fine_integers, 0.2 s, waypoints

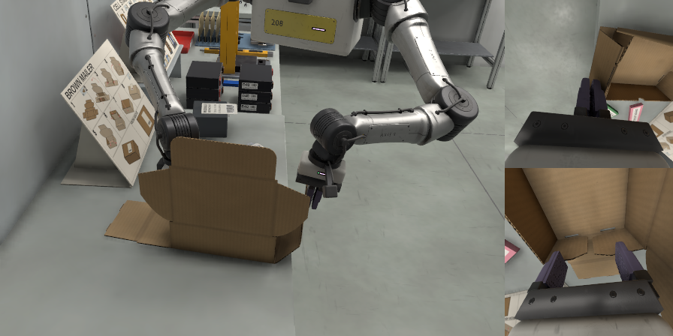R 626 -95 88, 1 0 -100, 98 20 1, 80. L 564 200 134, 4 -12 -99, 21 -97 13, 4. Base. Camera 1438 373 762, -80 -29 -53, -37 93 5
62565,-9494,8772,19819,24314,56,7960,56405,20005,13423,29981,3171,455,368,0,0,0

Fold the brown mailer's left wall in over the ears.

62298,-9563,7874,19801,24331,216,7981,57327,14990,14423,31309,3271,-20,6176,-4,-7,3
